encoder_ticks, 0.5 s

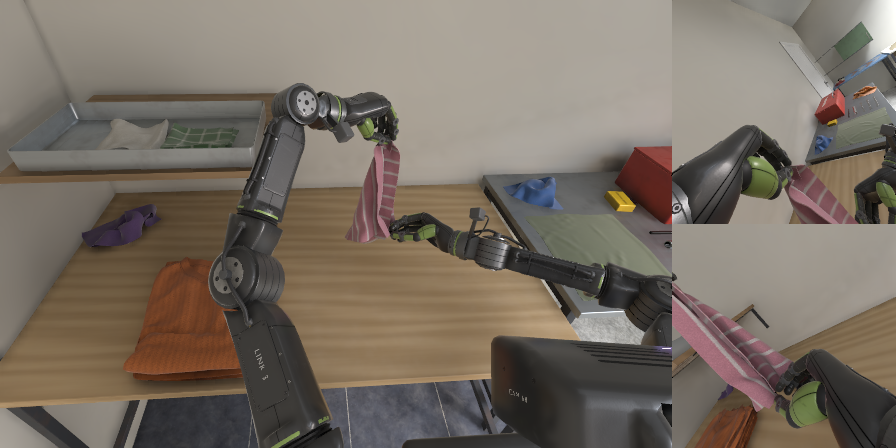R joints 90 35 -94 94 38 -12 135, 595 40 202, 5 97 -25, 100 -5 -1, 5, tips 15 39 122, 21 57 124, 4 61 124, -12 58 122, -27 61 109. L joints 108 25 -61 49 116 -67 -31, 623 80 435, 27 -49 -83, -40 72 -56, 0, tips 17 -46 121, 19 -59 126, 4 -54 124, -13 -50 122, -28 -53 109. Torso joints 304. Base. Camera -46 230 777, 76 -6 -65, -6 -100 1
3070,2450,978,3120,2476,1909,3583,5,15,39,122,21,57,124,4,61,124,-12,58,122,-27,61,109,3274,2329,1359,2604,3365,1289,1693,0,17,-46,121,19,-59,126,4,-54,124,-13,-50,122,-28,-53,109,304,0,0,2048

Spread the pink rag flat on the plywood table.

3070,2450,978,3120,2476,1909,3583,15,15,32,124,21,62,125,4,62,125,-12,63,122,-27,65,109,3275,2329,1359,2604,3366,1289,1693,0,18,-65,111,20,-40,118,4,-48,121,-13,-50,122,-28,-53,109,304,0,0,2048
